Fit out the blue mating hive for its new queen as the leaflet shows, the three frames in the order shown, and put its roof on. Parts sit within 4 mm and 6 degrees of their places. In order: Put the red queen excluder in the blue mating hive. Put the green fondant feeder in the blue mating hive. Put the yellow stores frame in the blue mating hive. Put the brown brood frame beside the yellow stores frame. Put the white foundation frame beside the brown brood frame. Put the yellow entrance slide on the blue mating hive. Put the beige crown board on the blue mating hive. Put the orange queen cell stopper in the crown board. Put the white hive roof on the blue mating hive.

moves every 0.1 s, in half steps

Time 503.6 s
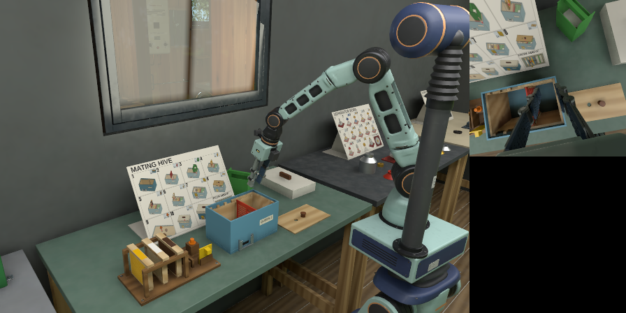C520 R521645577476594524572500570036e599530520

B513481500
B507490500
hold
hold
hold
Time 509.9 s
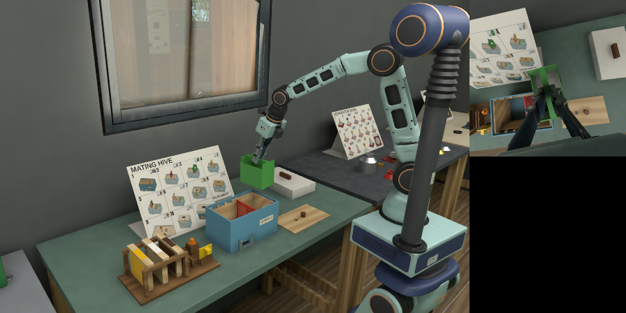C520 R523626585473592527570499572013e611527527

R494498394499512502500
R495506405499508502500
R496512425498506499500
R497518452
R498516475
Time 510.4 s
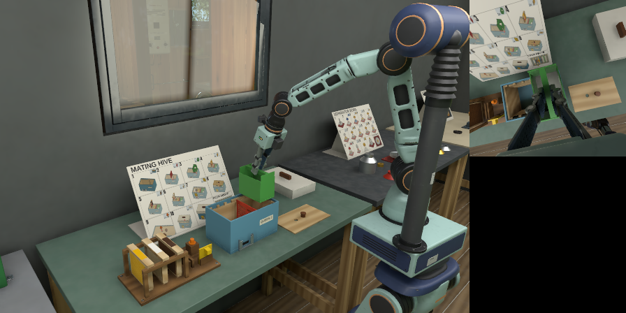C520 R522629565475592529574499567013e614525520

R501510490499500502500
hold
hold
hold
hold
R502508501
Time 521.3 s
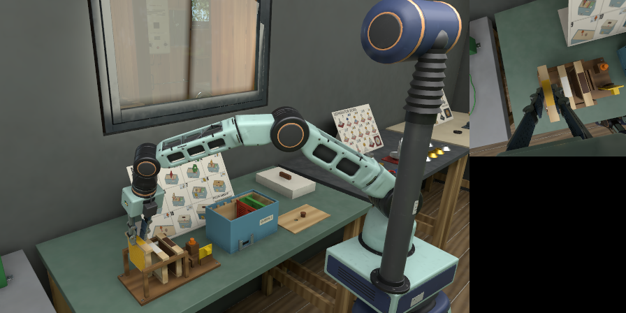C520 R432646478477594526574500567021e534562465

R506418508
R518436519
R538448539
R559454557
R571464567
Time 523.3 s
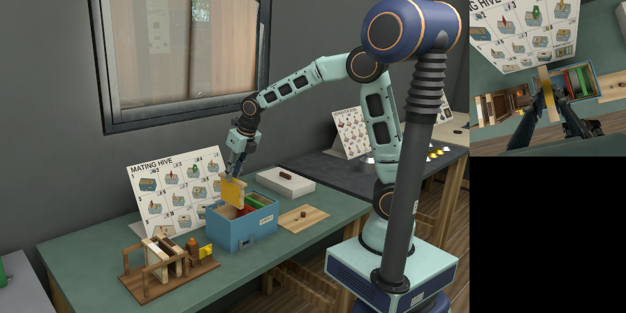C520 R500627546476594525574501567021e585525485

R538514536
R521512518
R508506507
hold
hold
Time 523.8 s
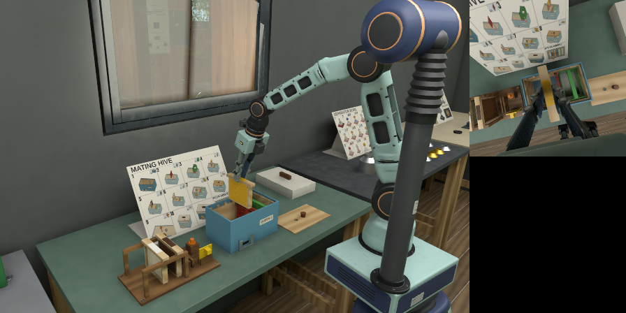C520 R506629551477594526574500567021e586525487

hold
hold
R500512500499500502500
R500530500497500503500
R502554501496500505500
R502568501493500505500
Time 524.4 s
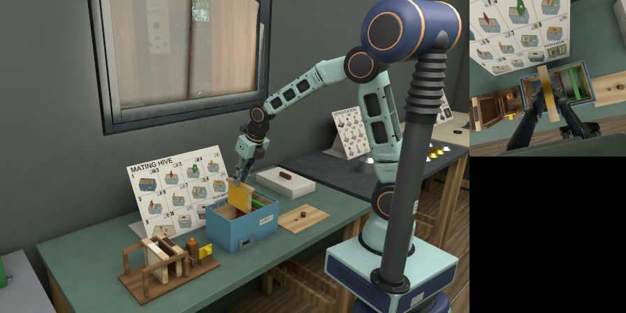C520 R506636551474594524574503567021e584526489

R503574500493500505500
R502564501495500503500
R502546501496500502500
R501526498
R501510498499500502500
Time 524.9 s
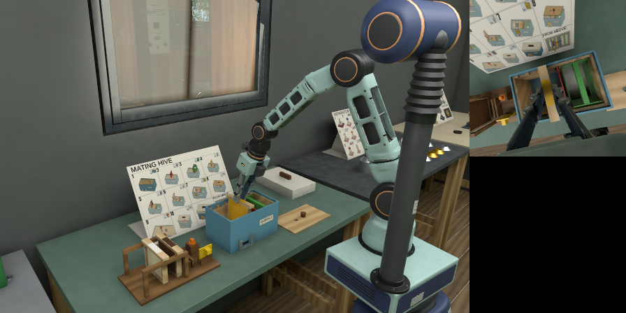C520 R506651551472594519574508567021e578530495

R501502498
hold
hold
hold
R500502500
R500506500
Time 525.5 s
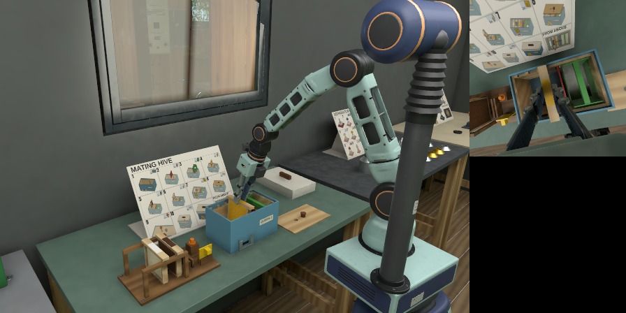C520 R506652551472594519574509567021e578530496

R500508500
R500506500
R499504502
R497504503
R499506502
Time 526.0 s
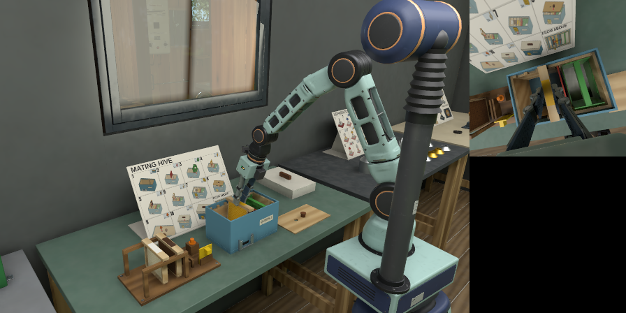C520 R506654552472594519574509567021e576531497

R501510498502500501500
R503510497503500503500
R501508498503500503500
R504504501
R505502504
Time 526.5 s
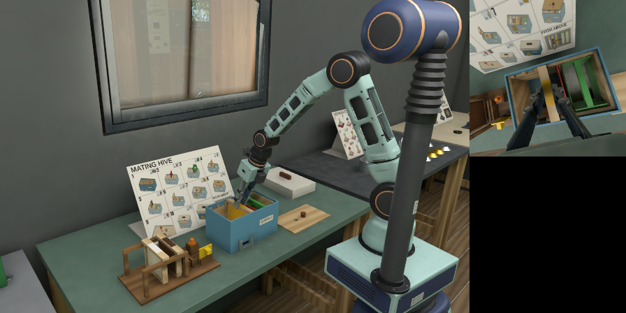C520 R506656552470593521574509567021e576531497

R503504503505500494500
R500506500509500489500
R498510499508500491500
R498510499505500497500
R500506500
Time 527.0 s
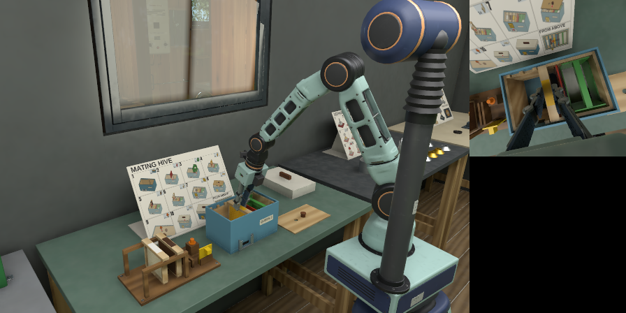C520 R506659552476593526574501567021e571532493

R501502498501500498500
hold
hold
R500502500500500500510
R500502500500500500506
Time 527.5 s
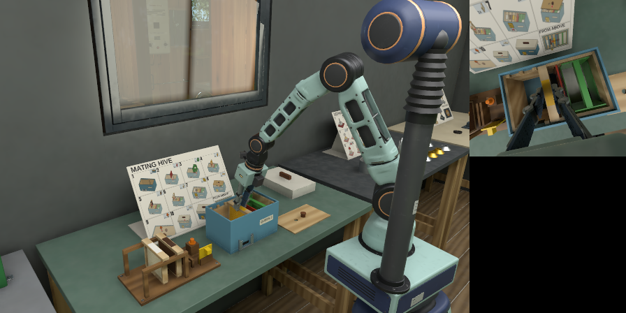C520 R506659552476593527574500567023e571532493

hold
hold
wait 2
R504486495
R506472490500500500510
R502466486
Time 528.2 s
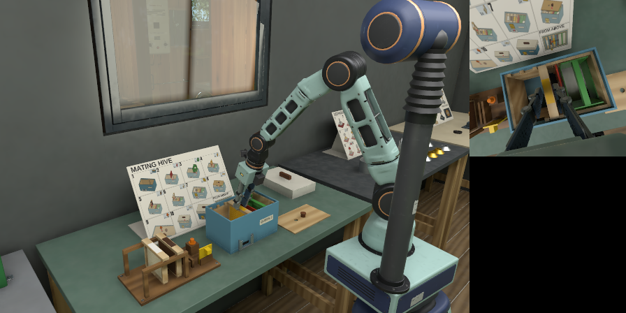C520 R507656551476593527574500567030e573531491

R490470478
R466472460
R445472441
R432474432
R426478430498500499500
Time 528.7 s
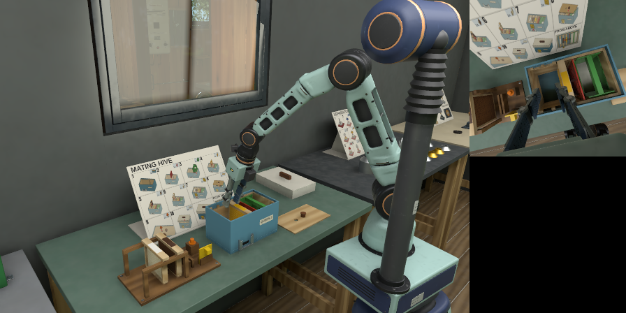C520 R496648538476593527574500567037e573530484

R423480427
R423482427
R423484427
R423488427e459522467
R421492426498500499500e455526466
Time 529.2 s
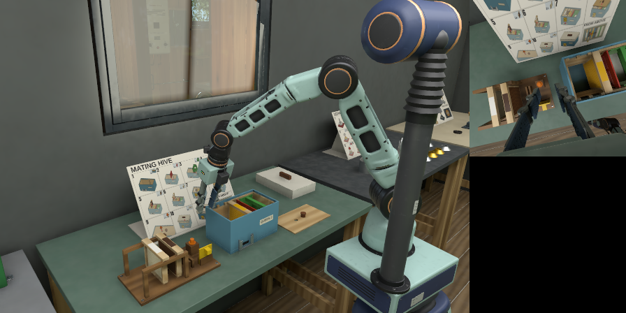C520 R475643518477594526574500567037e563534476

R421498426
R421510429
R423520430499498502500
R433528439
R447532451
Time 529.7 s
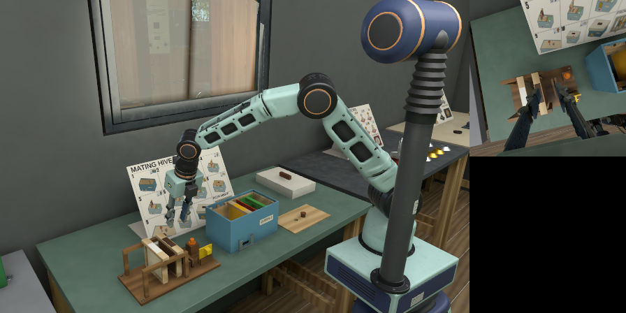C520 R455646499478594525574499567037e549544468

R467530471
R485522487
R495512496
hold
hold
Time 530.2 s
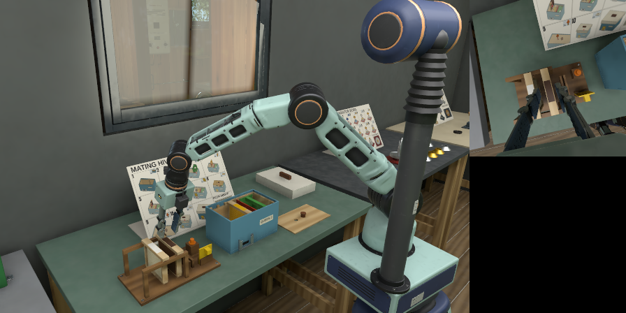C520 R450652495478594525574500567037e545549466

hold
hold
R502510501
R500520500
R500532500
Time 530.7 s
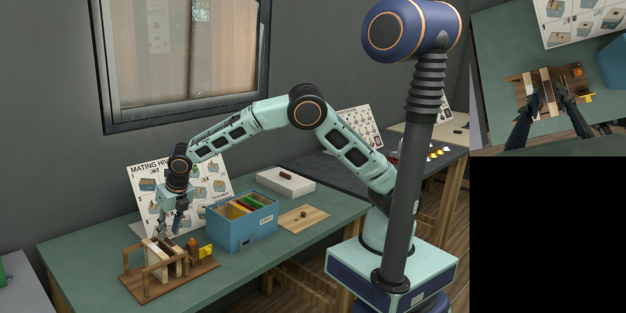C520 R450655495478594525574500567037e544549466

R500536500
R500530500
R500520500
R500508500
hold
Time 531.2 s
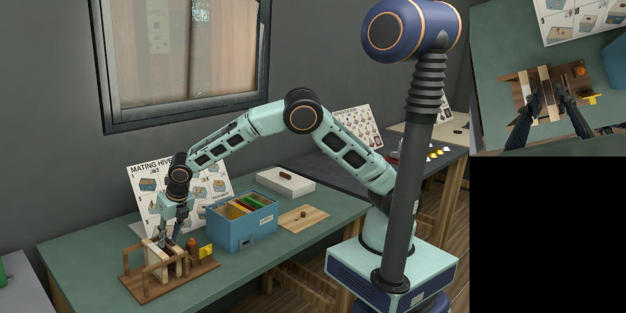C520 R450660495477594525574500567037e542552466

hold
R500500500500502500473
hold
hold
hold
hold
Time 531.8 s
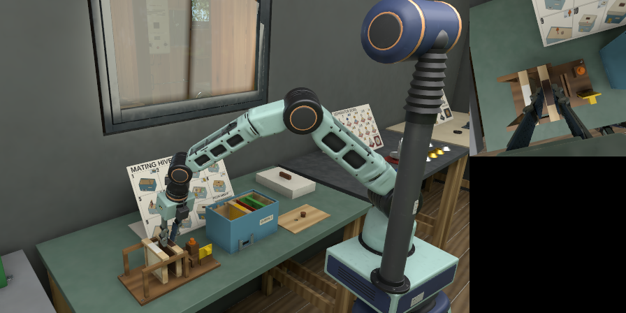C520 R450660495478594525575500567021e542552466

hold
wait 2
R500488500
R500472500
R500444500
R500424500
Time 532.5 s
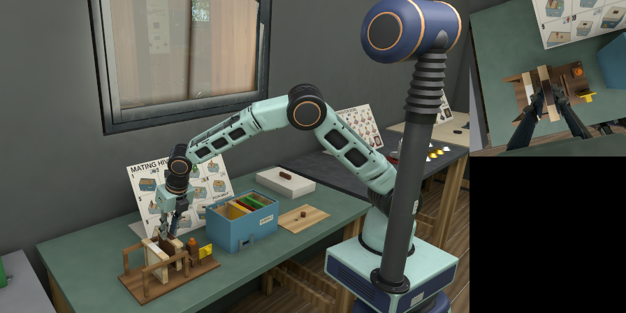C520 R451652495478594525575500567021e544550466

R500414500
R500422503
R505440507
R515460516
R538470539
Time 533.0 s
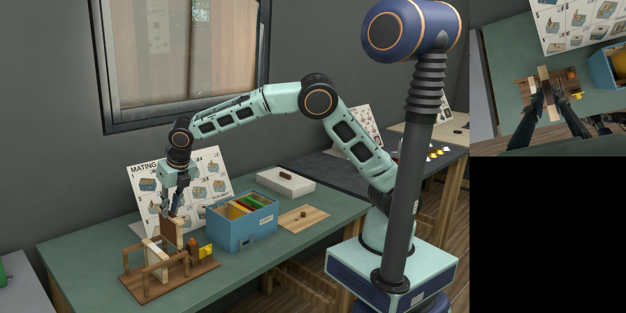C520 R453635497478594525575500567021e550543468

R559474560
R572474573
R575478576
R576480577
R578480578
